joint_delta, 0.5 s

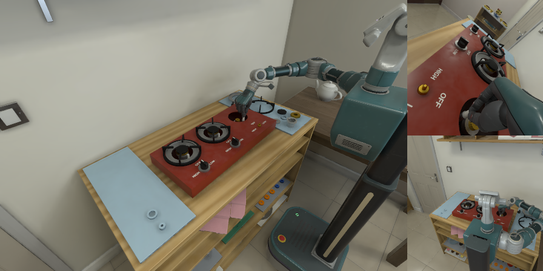R joints 87 34 -91 90 111 -54 -37, 542 25 947, -1 5 -100, 9 99 5, 0, tips 14 41 124, 17 51 125, 7 45 63, -11 43 56, -22 42 51. Torso joints 665. Base. Camera 15 862 1558, 57 -55 -61, -72 -69 -4

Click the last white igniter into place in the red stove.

R517482486498481478527510t501488500i499515500m500498510r500497509l501498505 B500500500
